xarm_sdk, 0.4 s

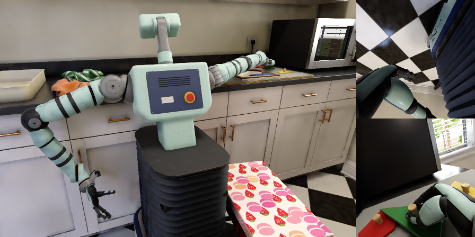R 522 -913 954, 77 -46 -44, -51 -86 0, 1, tips 13 30 104, 13 50 105, 6 37 53. L -40 305 522, -59 -81 -4, 37 -31 87, 81, tips 13 10 103, 18 -89 104, 3 -89 105. Base. Camera -840 304 1201, 87 -32 -37, -35 -94 0
right.set_servo_cartesian([521.9, -913.2, 954.4, 179.6, -63.7, -30.3])
right.set_gripper_position(12)
right.move_thumb(13.2, 29.7, 103.5)
right.move_index(13.2, 50.1, 104.6)
right.move_middle(5.6, 36.8, 53.3)
left.set_servo_cartesian([-40.1, 305.4, 521.9, 92.4, 29.1, -34.7])
left.set_gripper_position(850)
left.move_thumb(12.7, 10.3, 103.3)
left.move_index(17.8, -89.0, 104.3)
left.move_middle(3.4, -89.5, 105.3)
base.move(0.0, 0.0, 0.0)

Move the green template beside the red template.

right.set_servo_cartesian([531.4, -904.4, 950.0, 179.9, -63.1, -25.6])
right.set_gripper_position(0)
right.move_thumb(14.0, 36.8, 101.3)
right.move_index(14.1, 43.7, 102.3)
right.move_middle(5.5, 36.8, 53.2)
left.set_servo_cartesian([-40.4, 305.7, 521.8, 92.4, 29.1, -34.7])
base.move(-0.1, 0.0, 0.0)
